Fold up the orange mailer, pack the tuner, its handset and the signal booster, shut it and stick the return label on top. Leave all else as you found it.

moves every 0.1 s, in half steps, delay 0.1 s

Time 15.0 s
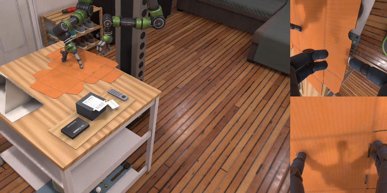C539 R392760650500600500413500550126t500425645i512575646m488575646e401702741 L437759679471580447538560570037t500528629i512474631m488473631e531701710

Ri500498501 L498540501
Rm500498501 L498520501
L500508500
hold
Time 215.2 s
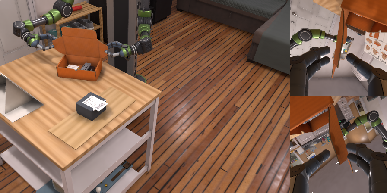C539 R367720643599510500505459591031t500475646i512522647m488524647e367697726 L454720634405510529474527407030t500523646i512476646m488476647e509713721

Rt500505500i500494500m500495500 L499498504t500494500i500505500m500505500
Rt500505500i500494500m500495500 L501498504500500500500t500494500i500505500m500505500
R501498502t500505500i500494500m500495500 Lt500494500i500505500m500505500
Rt500505500i500494500m500494500 Lt500494500i500505500m500505500
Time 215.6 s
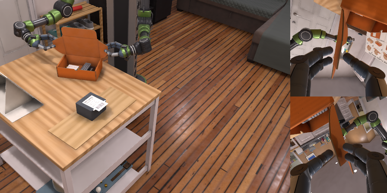C539 R368720643599510500504460592019t500481645i512516647m488518647e367697726 L453720634405509530473527407018t500516646i512481646m488482647e509713720

Rt500505500i500494500m500494500 Lt500494500i500505500m500505500
Rt500505500i500494500m500494500 Lt500494500i500505500m500505500
Rt500505500i500494500m500494500 Lt500494500i500505500m500505500
Rt500505500i500495500m500494500 Lt500499500i500505500m500505500
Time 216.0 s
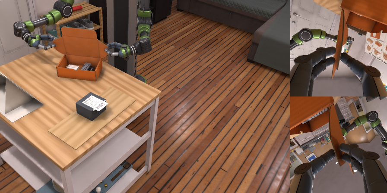C539 R368720643599510500504460592007t500487646i512509647m488513647e367697726 L453720634405509530473527407006t500510646i512487647m488487647e509713721

Rt500501500i500498499m500498499 Li500505500m500505500
Rt500508496i500494496m500493496 Li500505500m500500499
Rt500515492i500489494m500487494 Li500505500
Rt500520488i500485492m500483491 Lt500490496i500504498m500506498
